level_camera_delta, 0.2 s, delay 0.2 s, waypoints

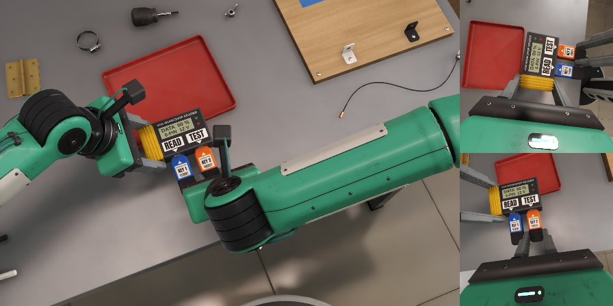R -22 833 250, -19 86 48, 94 1 35, 27. L -125 836 306, 47 87 17, 34 0 -94, 65. Camera 1740, 1 94 33, 100 -1 0

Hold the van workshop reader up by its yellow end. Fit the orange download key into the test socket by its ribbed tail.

R500499501500501500510 L500499500500500500490
